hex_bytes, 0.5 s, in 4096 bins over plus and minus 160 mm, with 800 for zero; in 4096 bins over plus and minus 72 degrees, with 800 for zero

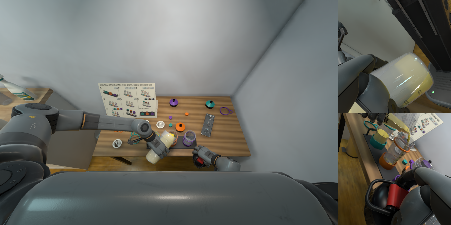R 194 745 130, 1 100 0, -61 0 79, 92, tips 17 -13 121, 28 95 125, 6 95 125, -16 86 122. L -63 701 161, 5 100 6, -72 -1 69, 51, tips 20 -9 122, 27 -81 124, 6 -72 127, -15 -77 120. Base. Head 0 58. Camera 1656, 0 85 53, 100 0 0

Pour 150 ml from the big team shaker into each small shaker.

8008008008008008003258008008008008008008008008008008008008028007E580081B800A00800800800800800800800800800800800800800800800800800
